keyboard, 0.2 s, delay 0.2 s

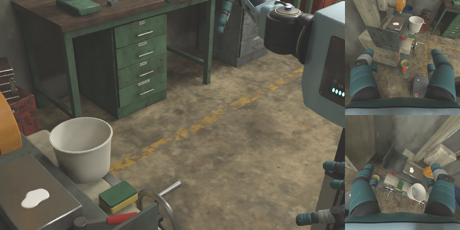R 50 259 837, -56 56 -61, -83 -37 42, 112, tips 19 -66 131, 19 66 131, -19 66 131, -19 -66 131. L 232 434 453, -73 48 49, 54 -5 84, 112, tips 19 66 131, 19 -66 131, -19 -66 131, -19 66 131. Camera 819, 0 53 85, 100 -1 0

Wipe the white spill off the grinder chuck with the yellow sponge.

R> a12 f11 w8 i1 e1 l3 x18 thumb 0 7 3 index 0 -11 4 middle 0 -11 4 ring 0 11 4
